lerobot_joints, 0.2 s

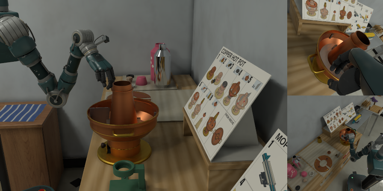R joints 24 -1 34 137 -41 -114 15, 355 -409 236, 9 0 -100, 17 -99 1, 18, tips 15 30 124, 23 63 125, 6 64 125, -10 40 66, -22 39 59. Torso joints 738. Base. Camera -171 -1500 623, 51 79 -34, 84 -55 -1
{"j1.pos": 23.7, "j2.pos": -1.4, "j3.pos": 34.3, "j4.pos": 136.5, "j5.pos": -40.7, "j6.pos": -114.5, "j7.pos": 15.4, "grip.pos": 19, "thumb_x.pos": 15.0, "thumb_y.pos": 30.1, "thumb_z.pos": 124.0, "index_x.pos": 23.4, "index_y.pos": 63.3, "index_z.pos": 125.4, "middle_x.pos": 6.0, "middle_y.pos": 63.5, "middle_z.pos": 125.0, "ring_x.pos": -10.3, "ring_y.pos": 40.3, "ring_z.pos": 65.9, "little_x.pos": -21.7, "little_y.pos": 38.8, "little_z.pos": 59.4, "t1.pos": 738.1, "forward.pos": 0.0, "left.pos": 0.0, "turn_left.pos": 0.0}

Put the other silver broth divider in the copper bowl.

{"j1.pos": 20.2, "j2.pos": -1.2, "j3.pos": 31.1, "j4.pos": 136.5, "j5.pos": -33.1, "j6.pos": -114.3, "j7.pos": 15.1, "grip.pos": 19, "thumb_x.pos": 15.0, "thumb_y.pos": 30.2, "thumb_z.pos": 124.0, "index_x.pos": 23.4, "index_y.pos": 63.4, "index_z.pos": 125.4, "middle_x.pos": 6.0, "middle_y.pos": 63.6, "middle_z.pos": 124.9, "ring_x.pos": -10.4, "ring_y.pos": 40.4, "ring_z.pos": 65.3, "little_x.pos": -21.4, "little_y.pos": 38.7, "little_z.pos": 59.4, "t1.pos": 738.6, "forward.pos": -0.1, "left.pos": 0.0, "turn_left.pos": 0.0}
